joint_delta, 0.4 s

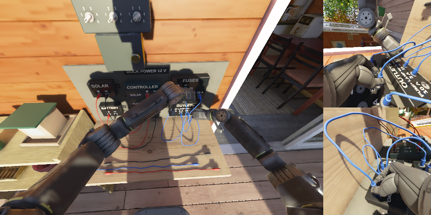R joints 25 42 -30 88 73 -44 -89, 597 -243 91, 67 -8 -74, 11 99 0, 2, tips 10 28 105, 13 48 106, 5 38 52, -8 37 46, -18 35 42. L joints 58 0 -59 80 34 -57 -39, 596 -158 234, 69 0 -72, 0 100 0, 2, tips 13 -29 105, 14 -50 106, 6 -38 52, -9 -36 47, -18 -35 42. Torso joints 687. Base. Camera 135 -7 654, 70 -4 -72, -6 -100 0

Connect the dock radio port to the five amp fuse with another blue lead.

R513491497481504496490498t503513496i502486495m500500500r500500500l501499501 L506495502479509509489498t502489497i500510496m500500500r500501500l500500500 B500500500
